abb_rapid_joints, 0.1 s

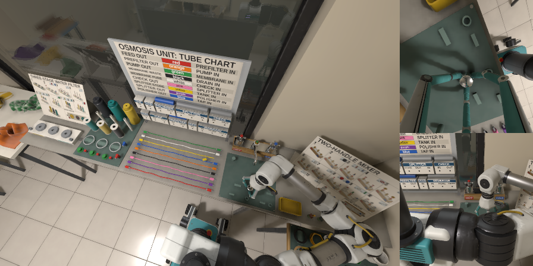R joints 76 57 -77 124 -100 93 115, 385 -176 12, 0 0 -100, -64 77 0, 28, tips 0 -20 199, 17 11 199, -18 11 199. Torso joints 311. Base. Camera 97 16 975, 47 19 -86, 36 -93 -1
MoveAbsJ [76.0,57.5,-77.0,124.3,-99.6,93.4,115.5], vmax, fine, tool0;
g_MoveTo 28.0;
Set_thumb [0.0,-20.1,198.9];
Set_index [17.3,10.6,199.1];
Set_middle [-17.9,10.8,199.5];
Set_torso [311.1];
Set_base [0.0,0.0,0.0];

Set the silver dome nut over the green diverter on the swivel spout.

g_MoveTo 13.1;
Set_thumb [0.0,-9.8,196.2];
Set_index [6.5,3.4,195.3];
Set_middle [-5.4,2.7,194.7];
